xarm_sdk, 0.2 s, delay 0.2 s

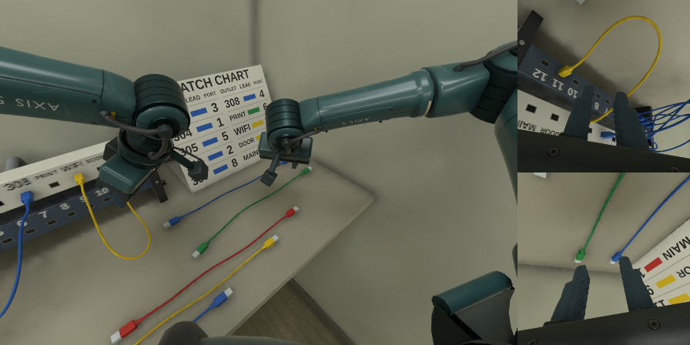R 522 -228 111, 49 -30 -82, 51 86 0, 34. L 447 120 171, 27 51 -81, -88 48 1, 23. Base. Head -17 39. Camera 111 -26 445, 74 -23 -63, -30 -95 0
right.set_servo_cartesian([522.4, -228.0, 111.4, -179.7, 34.9, 149.4])
right.set_gripper_position(260)
left.set_servo_cartesian([446.9, 120.2, 170.6, 179.6, 35.5, -118.9])
left.set_gripper_position(178)
base.move(0.0, 0.0, 0.0)
head.move(-17.3, 39.0)

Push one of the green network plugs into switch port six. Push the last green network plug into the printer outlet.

right.set_servo_cartesian([554.1, -274.4, 84.3, -179.8, 33.6, 132.7])
right.set_gripper_position(206)
left.set_servo_cartesian([424.7, 81.9, 153.1, 179.4, 37.0, -101.6])
base.move(0.1, 0.0, 0.0)
